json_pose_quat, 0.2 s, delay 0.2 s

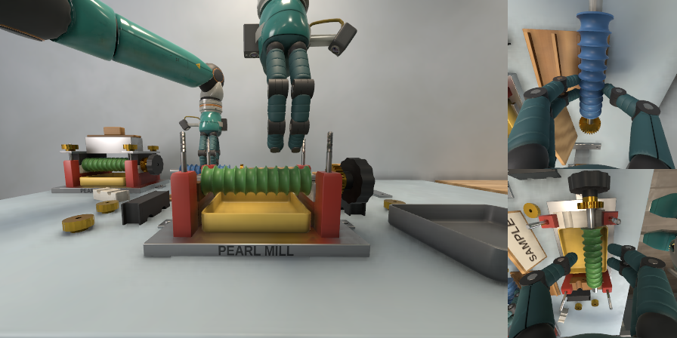R 405 -30 122, -1 0 -100, -100 -1 1, 43, tips 0 -31 145, 12 30 146, -12 30 146. L 652 121 62, 0 0 -100, 100 0 0, 30, tips 0 23 144, 12 -25 146, -12 -25 146. Base. Head 1 6. Camera 187 1 106, 99 1 -10, 1 -100 0
{"right": {"position": [0.405, -0.030, 0.122], "rotation": [0.003, 0.709, -0.705, -0.002], "gripper": 0.043, "thumb": [0.000, -0.031, 0.145], "index": [0.012, 0.030, 0.146], "middle": [-0.012, 0.030, 0.146]}, "left": {"position": [0.652, 0.121, 0.062], "rotation": [0.002, 0.706, 0.708, 0.001], "gripper": 0.030, "thumb": [0.000, 0.023, 0.144], "index": [0.012, -0.025, 0.146], "middle": [-0.012, -0.025, 0.146]}, "base": [0.000, 0.000, 0.000], "head": [0.012, 0.101]}

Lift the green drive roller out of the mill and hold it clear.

{"right": {"position": [0.405, -0.031, 0.102], "index": [0.012, 0.029, 0.146]}, "left": {"position": [0.650, 0.119, 0.048], "rotation": [0.011, 0.703, 0.711, -0.002], "gripper": 0.015, "thumb": [0.000, -0.015, 0.123], "index": [0.012, 0.010, 0.131], "middle": [-0.012, 0.010, 0.131]}, "head": [0.009, 0.101]}
